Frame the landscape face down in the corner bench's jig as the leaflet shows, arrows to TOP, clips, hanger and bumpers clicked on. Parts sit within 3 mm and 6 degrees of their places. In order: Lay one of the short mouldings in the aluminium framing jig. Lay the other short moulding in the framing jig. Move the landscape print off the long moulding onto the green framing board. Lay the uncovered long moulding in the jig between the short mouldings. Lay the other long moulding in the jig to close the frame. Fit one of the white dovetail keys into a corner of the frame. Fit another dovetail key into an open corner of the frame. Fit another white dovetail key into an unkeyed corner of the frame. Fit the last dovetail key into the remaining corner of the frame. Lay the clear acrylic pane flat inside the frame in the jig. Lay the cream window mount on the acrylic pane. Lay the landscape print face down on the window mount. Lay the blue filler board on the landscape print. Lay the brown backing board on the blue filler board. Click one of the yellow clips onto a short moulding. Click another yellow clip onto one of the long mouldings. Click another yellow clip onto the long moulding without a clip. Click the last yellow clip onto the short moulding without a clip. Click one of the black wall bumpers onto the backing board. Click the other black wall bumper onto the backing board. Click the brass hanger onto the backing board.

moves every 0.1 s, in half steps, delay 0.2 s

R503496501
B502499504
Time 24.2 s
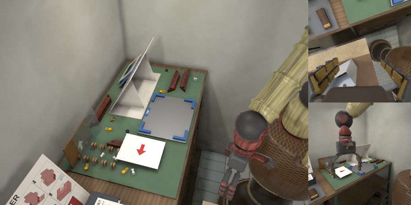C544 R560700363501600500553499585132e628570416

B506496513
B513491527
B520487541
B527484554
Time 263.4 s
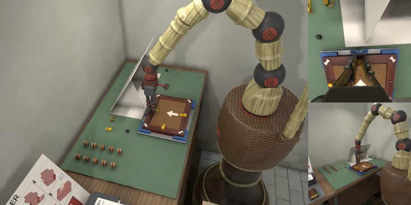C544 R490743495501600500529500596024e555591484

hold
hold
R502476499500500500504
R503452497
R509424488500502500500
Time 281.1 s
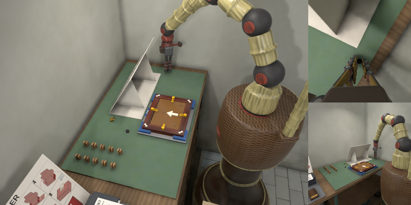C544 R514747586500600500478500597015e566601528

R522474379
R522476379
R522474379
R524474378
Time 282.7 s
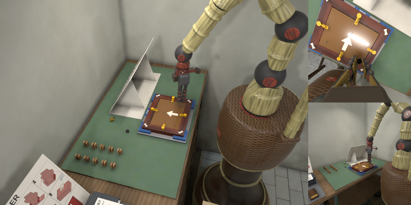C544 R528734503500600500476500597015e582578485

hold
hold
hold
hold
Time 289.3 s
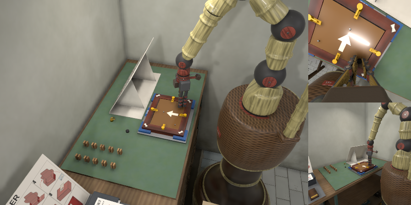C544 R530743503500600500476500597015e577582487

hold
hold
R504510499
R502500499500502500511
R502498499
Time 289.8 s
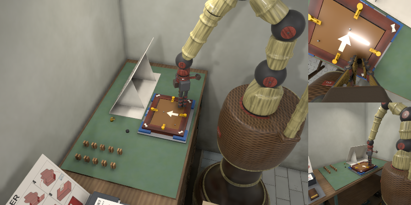C544 R530743503500600500476500597015e577582487

R502498499500500500500
R504498501
hold
hold
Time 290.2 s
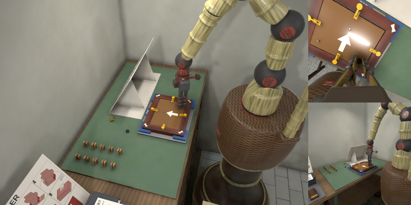C544 R529743503501600500477500597020e577582487

hold
hold
R502478495500502500500
R503456486500506500500
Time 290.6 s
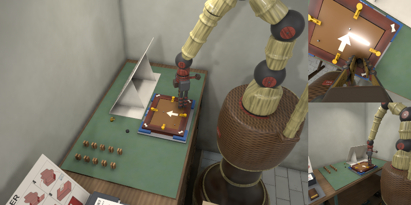C544 R530743503501600500477500597026e577582487

R501444457501522502500
R495448427500538500500
R466464412500546500500
R431476417500546500500
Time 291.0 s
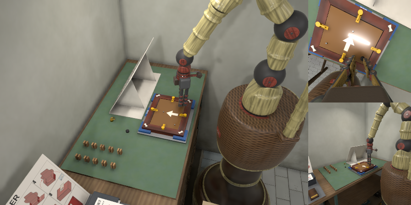C544 R530734495500600500490500600026e585577481

R401490428498542501500
R390498438498536501500
R385502448496532501500
R385506453496530501500
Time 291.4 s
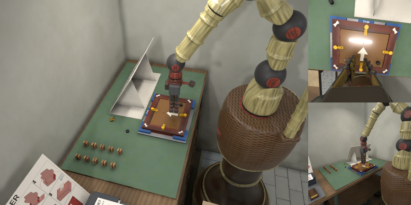C544 R512731481501600501519498598026e576579475

R383512460499528503500
R381516465499524503500
R380520469499520503500
R380524474499520503500
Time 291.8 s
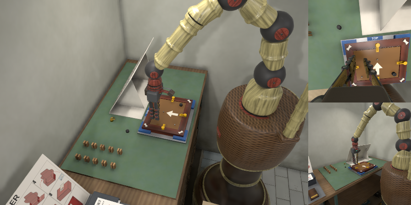C544 R489734472501600501538499593026e560587472

R381524477499518503500
R388524479499518503500
R413526483499514503500
R440530488499510503500
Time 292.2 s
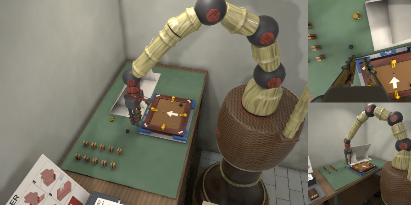C544 R466739467502600501549499587026e544599469

R471530496
R489526500
R501516502
hold
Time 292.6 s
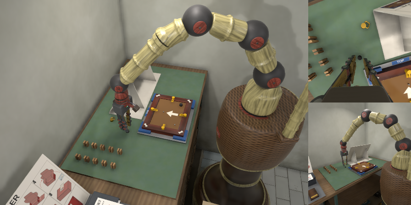C544 R457745465501600500553499585026e537606468

hold
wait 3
R501498504
hold
hold
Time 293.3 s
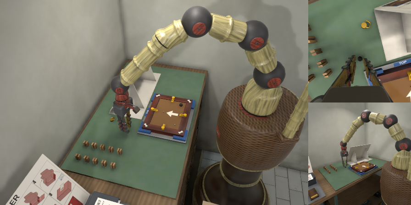C544 R457746465501600500553500585026e536607468

hold
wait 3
R503508501
R504518501501500502500
R504524501
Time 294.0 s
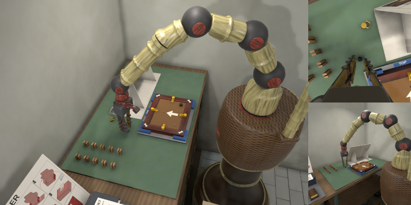C544 R457747465500600500553500585026e536607468

R503518501
R503510503
hold
hold
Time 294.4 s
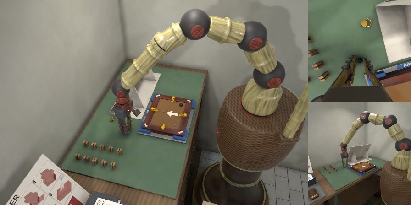C544 R457751465500600501553500585026e535609468

R503496501500500500474
hold
hold
hold
hold
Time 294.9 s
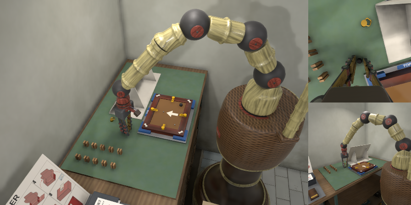C544 R458751465500600501553499585026e535609468

hold
hold
hold
hold
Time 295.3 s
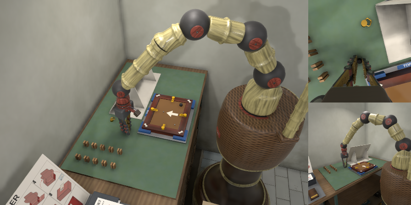C544 R458751465500600501553499585016e535609468

hold
hold
hold
R510476503
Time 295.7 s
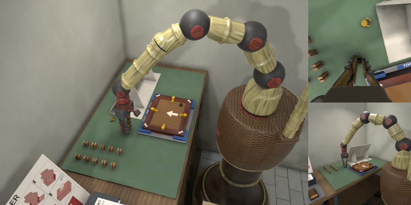C544 R458751465500600501553499585015e535609468

R520454503
R544430505
R572424506
R592424507
R600432506499498498500
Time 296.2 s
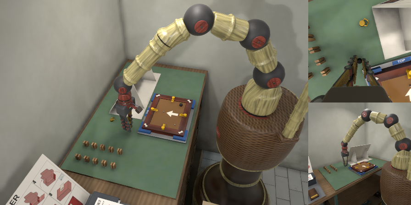C544 R463742465499600501553500585015e544599469

R609454507
R616474509
R622490509
R622494509
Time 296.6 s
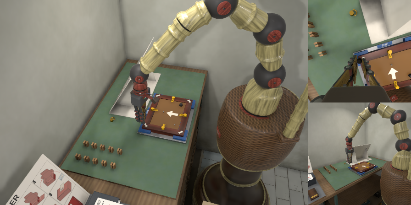C544 R484731466499600500552500585015e561586470

R620496507
R612500508499498498500
R587510506
R560520506
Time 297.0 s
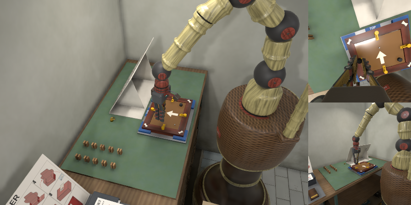C544 R507730468499600500552500585015e576579470

R529524502
R510524503
R503514501
hold
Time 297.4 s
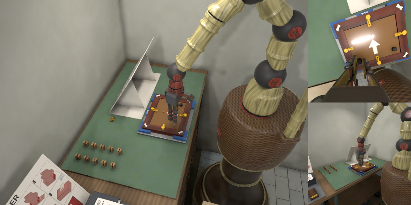C544 R518734468500600500552500586015e577579470

hold
hold
hold
hold
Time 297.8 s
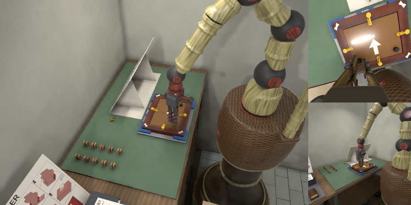C544 R518736468500600500552500586015e577579470

hold
hold
hold
R506506498
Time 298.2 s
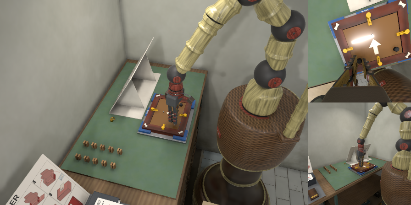C544 R518736468500600500552500586015e577580470

R507516495499502498500
R507520495
R504516499
R504510501
